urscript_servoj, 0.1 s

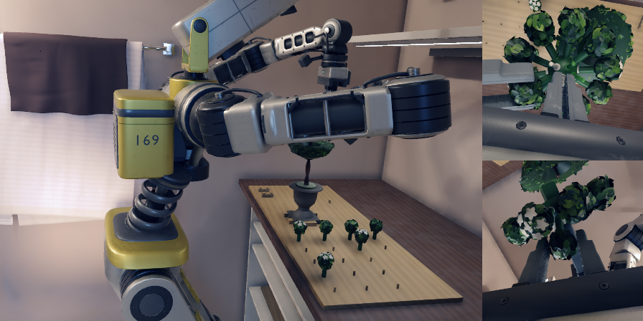R joints 107 45 -102 112 -24 23 135, 427 30 1129, 11 95 -28, -96 17 21, 35. L joints 114 24 -87 89 -68 103 -126, 427 75 1122, 0 0 -100, 24 97 0, 4. Torso joints 386. Base. Camera -163 -886 1255, 33 91 -25, 94 -33 6
servoj([1.8730, 0.7916, -1.7730, 1.9495, -0.4275, 0.3940, 2.3576]) # right
rq_move(174) # right
servoj([1.9966, 0.4206, -1.5125, 1.5458, -1.1800, 1.8022, -2.2045]) # left
rq_move(246) # left
set_torso([0.386])
set_base([0.000, 0.000, 0.0000])

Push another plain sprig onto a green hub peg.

rq_move(151) # right
servoj([1.9972, 0.4207, -1.5114, 1.5453, -1.1790, 1.8019, -2.2045]) # left
rq_move(255) # left
set_base([0.000, 0.000, -0.0005])
